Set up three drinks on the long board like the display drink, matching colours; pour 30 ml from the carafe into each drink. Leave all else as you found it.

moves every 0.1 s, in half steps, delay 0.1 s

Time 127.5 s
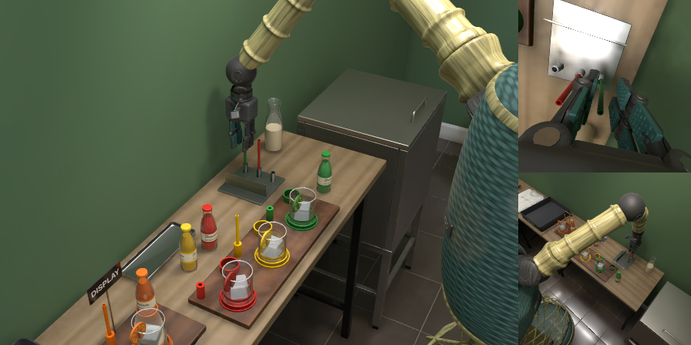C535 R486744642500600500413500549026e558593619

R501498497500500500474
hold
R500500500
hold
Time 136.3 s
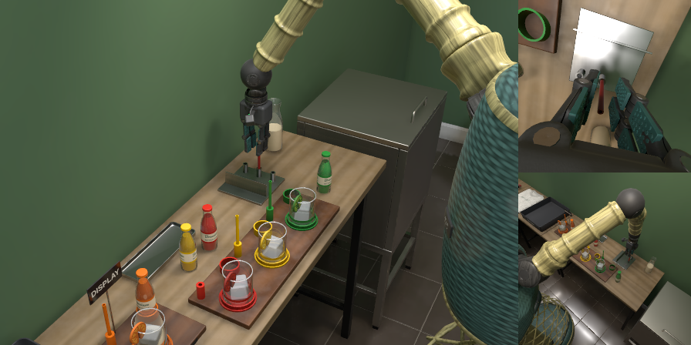C535 R497744636500600500413500549026e562587618

hold
R501498497500500500474
R500500500
hold
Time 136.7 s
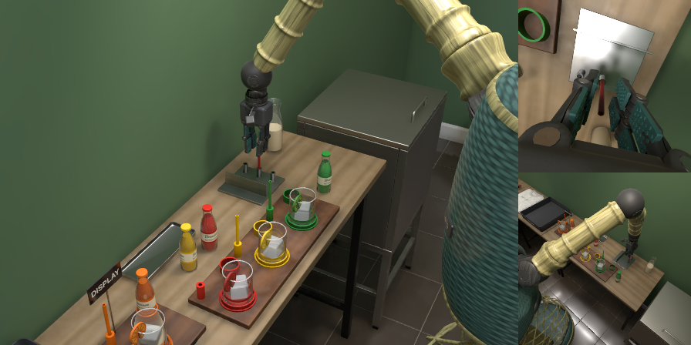C535 R497744636500600500413500549019e561587618

hold
hold
hold
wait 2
R502496496
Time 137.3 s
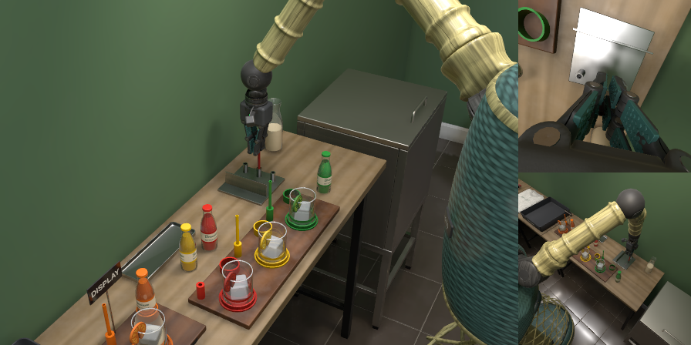C535 R497744636500600500413500549006e561587618

hold
hold
hold
R501474497
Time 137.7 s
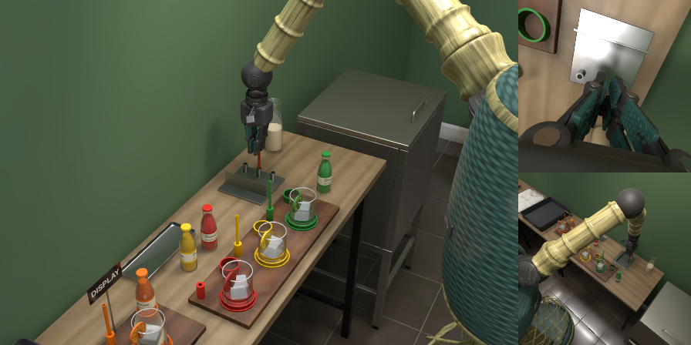C535 R497744636500600500413500549006e562586618

R501444497
R500416493
R498400482
R488404457
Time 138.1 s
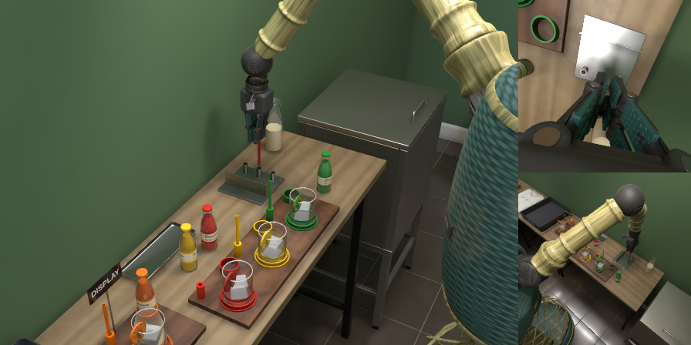C535 R497728635499600500413499549006e569576614

R482424430e511444459
R474456409
R473484395
R471500389
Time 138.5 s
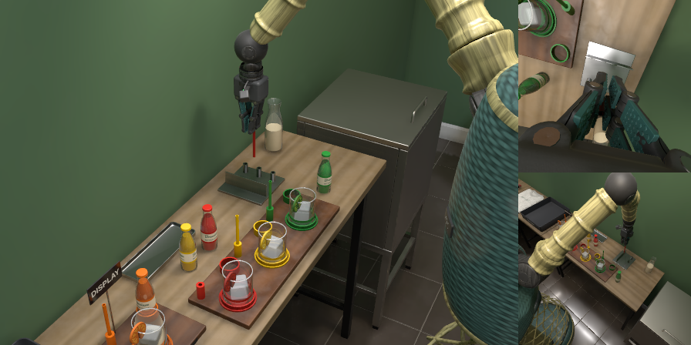C535 R492717616500600501413500549006e566566603

R472504391
R472506391
R471506389
R471504389
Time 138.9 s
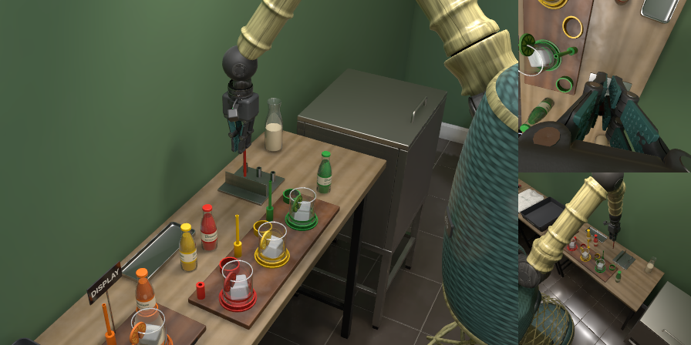C535 R486719593500600501413500549006e554562589

R471504389
R471506389
R472504391
R473504393
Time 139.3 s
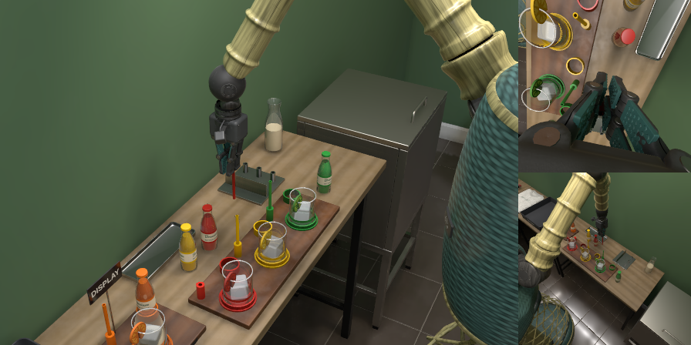C535 R480720569500600501413500549006e544561573

R472504391
R471506389498498501500
R471506389
R472504391
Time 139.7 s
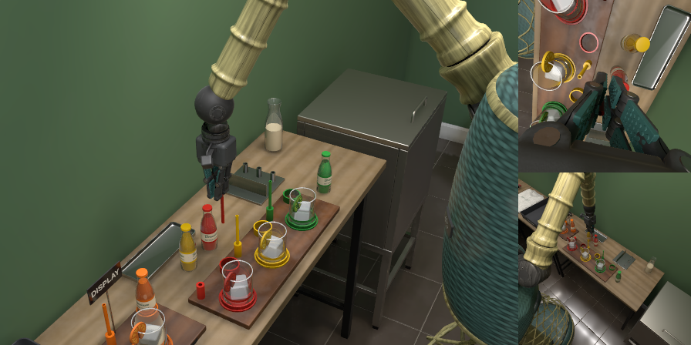C535 R473721545500600501413500549006e535561556

R473504393
R473504393
R470506392
R473512395
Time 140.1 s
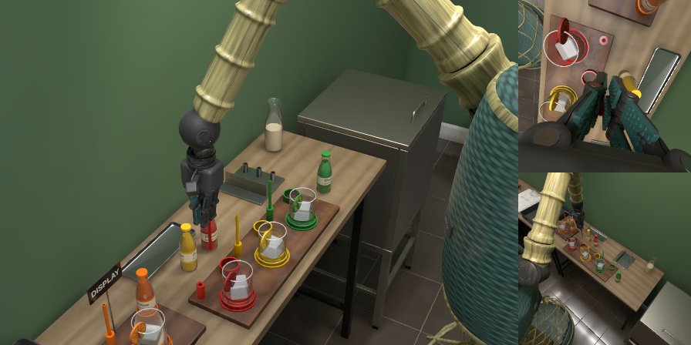C535 R468723522500600501413500549006e529563540

R475520403
R484532434
R491540470
R497526492
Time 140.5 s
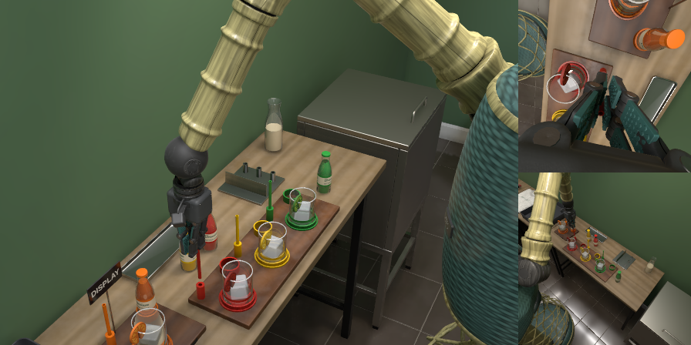C535 R464729507500600501413500549006e522569528

hold
hold
hold
R500500500
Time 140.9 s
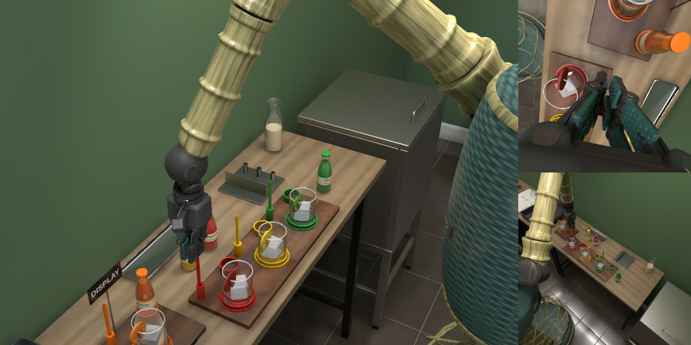C535 R464730507500600500413500549006e522569528

R501504504
R503506508
R504508507
R503508505
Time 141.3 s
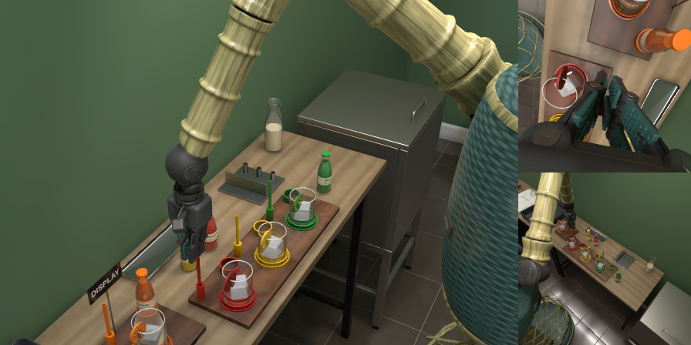C535 R464731508500600500413500549006e521570529

R501508502
R500508500
R500510500
R500508500
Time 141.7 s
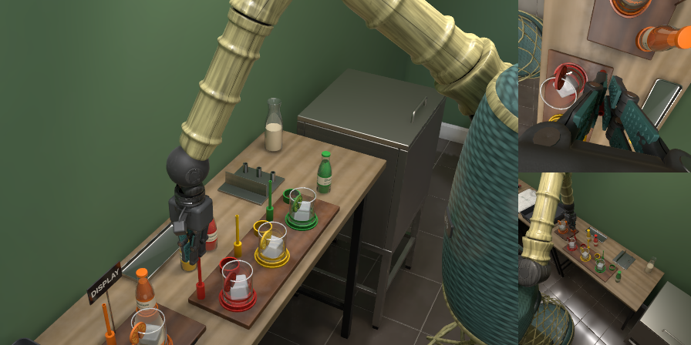C535 R464733508500600500413500549006e520571529

R502504499
hold
hold
R500518500
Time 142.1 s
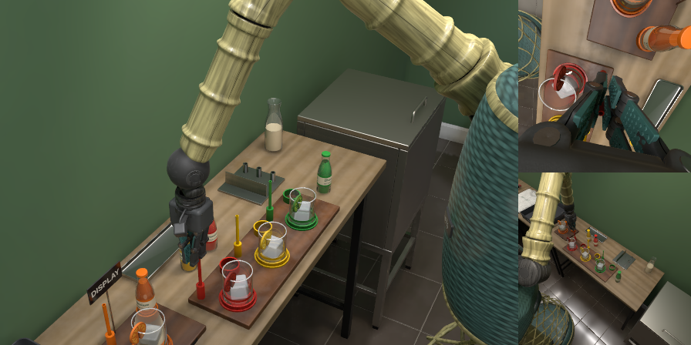C535 R464734508500600500413499549006e520571528

R500536500
R498542501
R498534501
R500518500
